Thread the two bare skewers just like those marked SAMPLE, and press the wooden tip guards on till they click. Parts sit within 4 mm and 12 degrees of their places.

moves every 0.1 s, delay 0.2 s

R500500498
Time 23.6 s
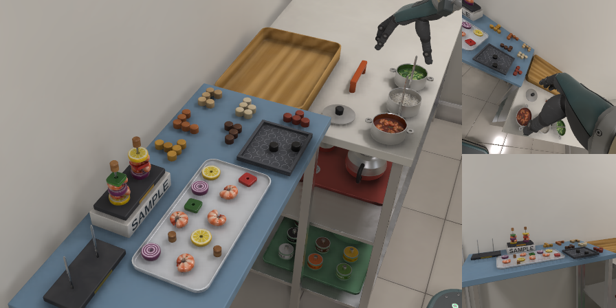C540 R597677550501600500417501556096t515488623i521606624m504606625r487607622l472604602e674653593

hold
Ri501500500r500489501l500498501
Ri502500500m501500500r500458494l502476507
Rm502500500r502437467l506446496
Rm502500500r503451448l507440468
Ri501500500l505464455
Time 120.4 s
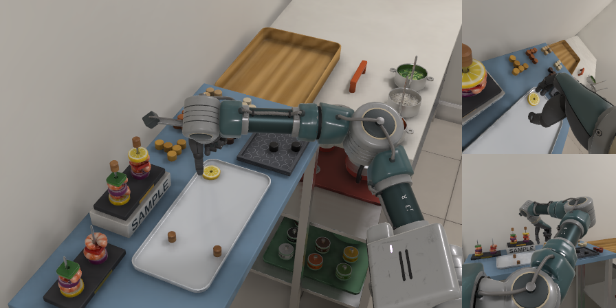C540 R484719505500600500510500599049t515515624i523579626m506578625r490540566l478539559e565674472

R502511502
hold
hold
hold
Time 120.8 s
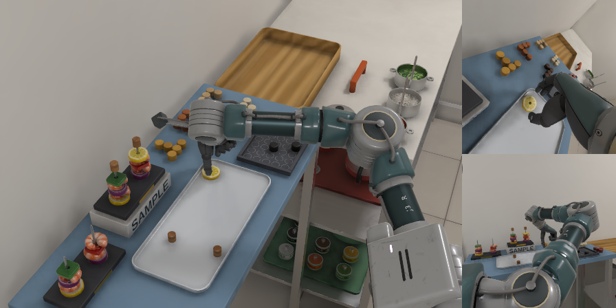C540 R488724511501600500516500599049t515515624i523579626m506578625r490540566l478539559e567677474

hold
R499507499
R498514499
R499517499
R500514499
R500510499
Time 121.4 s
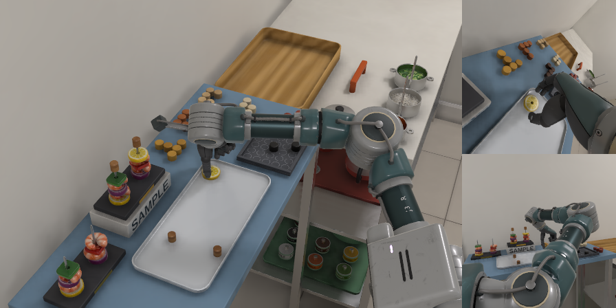C540 R487728511500600500516500599049t515515624i523579626m506578625r490540566l478539559e566679475

R500508499
R500505498
hold
hold
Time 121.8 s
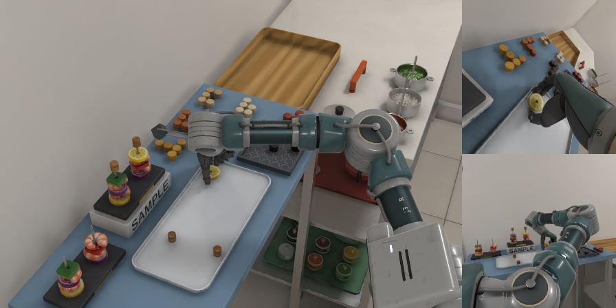C540 R487732511500600500516500599049t515515624i523579626m506578625r490540566l478539559e566680475

hold
R500502499500500500500t500505500i500495500m500495500
hold
Ri500494500m500495500
R501502499t500505500i500495500m500496500
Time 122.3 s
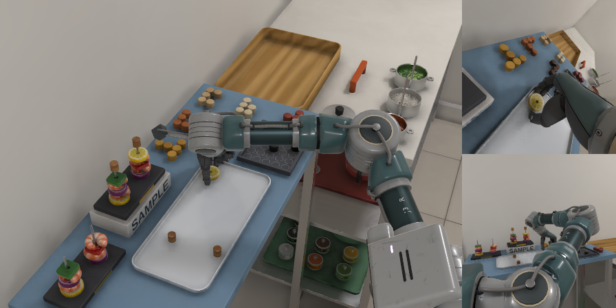C540 R487732511500600500516500599045t515516624i523576626m506576625r490540566l478539559e567681475

hold
Rt500502500m500499500
Rt500506499i500497499m500498499r500501498l501500499
Rt500508499i500496499r500500497l501500497
Rt500509499i500496499m500496499r500500497
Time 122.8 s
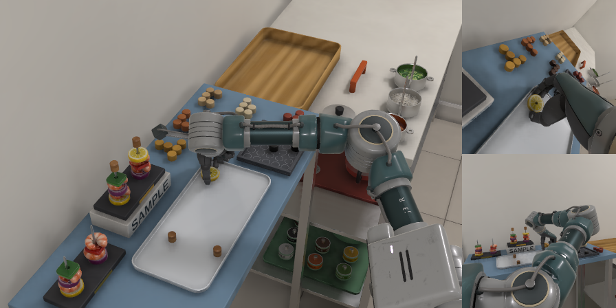C540 R487732511500600500516500599039t515518625i524572626m506572625r490540566l479539559e567681475

R501501499r500500497l501500497
Rt501508499r500500497
Rr500500497l500500498
Rt501508499r500500497l500501498
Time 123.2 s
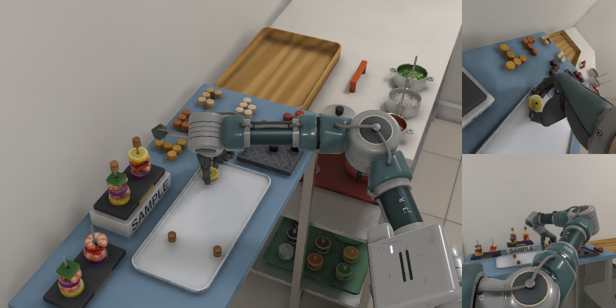C540 R487732511500600500516500599037t515518624i524571625m506571625r490540562l479539556e567681475

hold
hold
R501489499t500508499i499496500r500501499l500501499
R499477497500499500500e499490496
R493467487500492500500e499485494
